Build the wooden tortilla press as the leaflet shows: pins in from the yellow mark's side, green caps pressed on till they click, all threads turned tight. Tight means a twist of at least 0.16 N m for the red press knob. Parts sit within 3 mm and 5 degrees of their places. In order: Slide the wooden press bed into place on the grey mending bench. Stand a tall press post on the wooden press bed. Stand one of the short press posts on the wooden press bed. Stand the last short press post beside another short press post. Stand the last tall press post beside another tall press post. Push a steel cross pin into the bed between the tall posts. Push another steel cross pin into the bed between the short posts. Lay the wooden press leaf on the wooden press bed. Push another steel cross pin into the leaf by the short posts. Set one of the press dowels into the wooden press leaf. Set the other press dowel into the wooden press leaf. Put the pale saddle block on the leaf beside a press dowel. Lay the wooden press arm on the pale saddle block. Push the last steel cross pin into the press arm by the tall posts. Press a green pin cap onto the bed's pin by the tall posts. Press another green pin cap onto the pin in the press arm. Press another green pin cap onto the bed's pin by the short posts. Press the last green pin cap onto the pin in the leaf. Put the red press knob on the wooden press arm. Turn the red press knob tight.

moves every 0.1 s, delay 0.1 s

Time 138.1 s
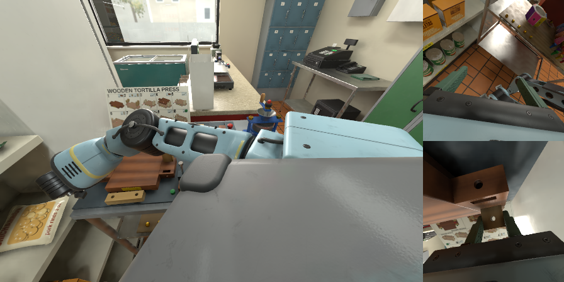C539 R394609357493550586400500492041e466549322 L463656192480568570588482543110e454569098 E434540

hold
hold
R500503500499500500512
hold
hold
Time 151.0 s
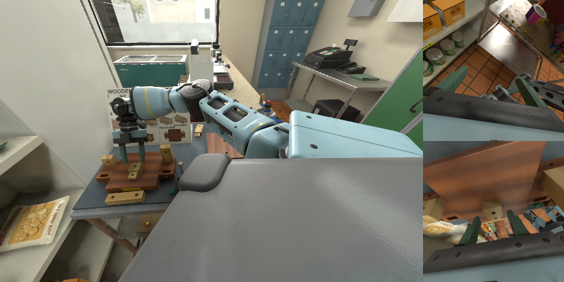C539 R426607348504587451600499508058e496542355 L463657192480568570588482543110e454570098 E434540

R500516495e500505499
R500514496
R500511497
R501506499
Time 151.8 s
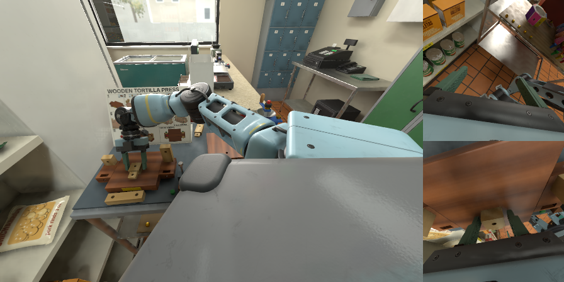C539 R427614346504587451600500508058e496544354 L463656192480568570588482543110e454569098 E434540

R500500500500500500460
R500500500500500500460
R500500500500500500490
R500500500500500500490
R500500500500500500490
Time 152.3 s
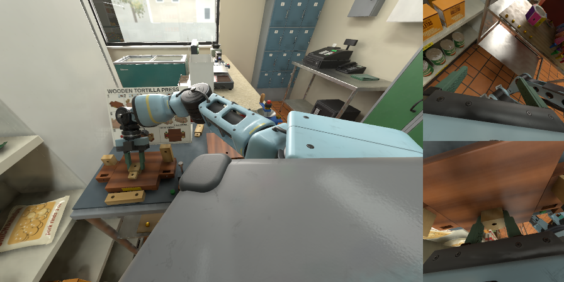C539 R426614346504587450600500508041e496544354 L463656192480568570588482543110e454569098 E434540

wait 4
R500492500
R499484500501500500500
R497479500505500501500
R494478499511500501500
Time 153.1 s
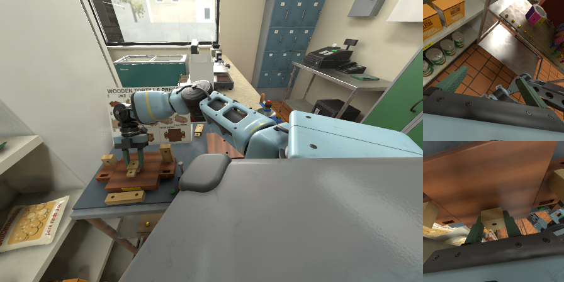C539 R426608346503588453600501508041e497540355 L463656192480568570588482543110e454569098 E434540

R488479499520500501500
R483484499528500502500
R480488498532500503500
R478491497533500503500
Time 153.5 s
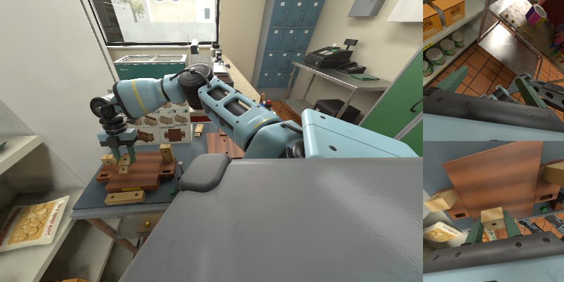C539 R419601345500599489600501508041e494528352 L463656192480568570588482543110e454569098 E434540

R475493497534500502500
R474494497533500502500e468484468
R474494496533500503500e468496469
R476495496533500503500e469506468 Le500500499
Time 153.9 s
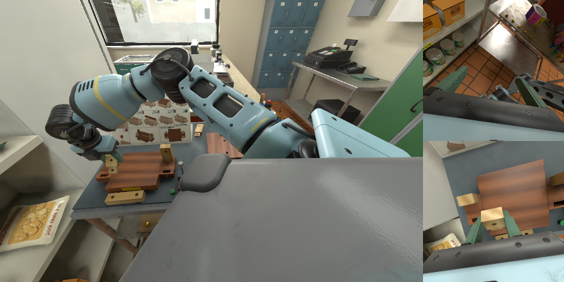C539 R408597344496592539600500509041e482521339 L464656191480568570588482543110e454569098 E434540

R477497496533500503500e467514465
R477497497533500503500e469521464
R480505496530500502500e472528464
R484510496524500502500e478531469
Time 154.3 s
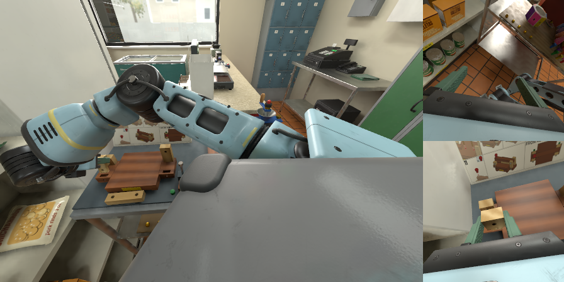C539 R398597342493563577600500509041e468530323 L463656192480568570588482543110e454569098 E434540

R490511496516500501500e487528480
R496510498508500500500e494521491
R499505500e498509497
R500502500
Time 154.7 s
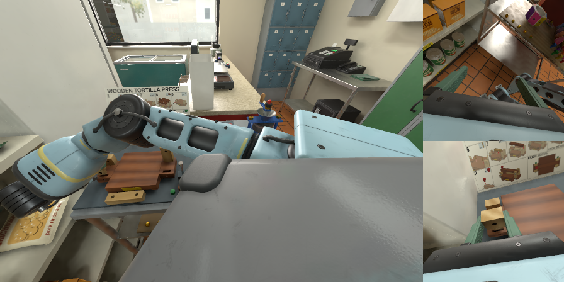C539 R395601341493550586600499509041e464538317 L463656192480568570588482543110e454569098 E434540

hold
hold
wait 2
R500501501
R500502501
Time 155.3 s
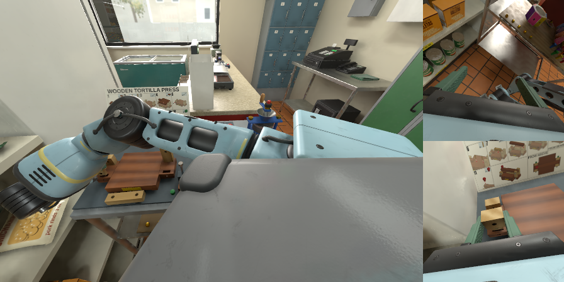C539 R395601341493550586600499509041e464539317 L463656192480568570588482543110e454569098 E434540

R500503500
R500506500
R500510500
R500512500
